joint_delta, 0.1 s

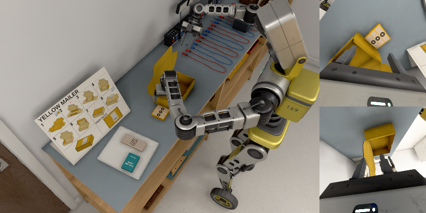R joints 93 36 -94 62 132 -73 -72, 568 -138 214, -1 66 -75, -100 -2 0, 40. L joints 84 47 -90 97 81 -78 -1, 495 202 117, 15 -7 -99, 79 61 8, 92. Torso joints 471. Base. Camera 70 925 1184, 32 -50 -80, -85 -53 0

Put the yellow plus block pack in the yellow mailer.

R502499500499500498501500 L503491494470524485386500 T497 B500500500
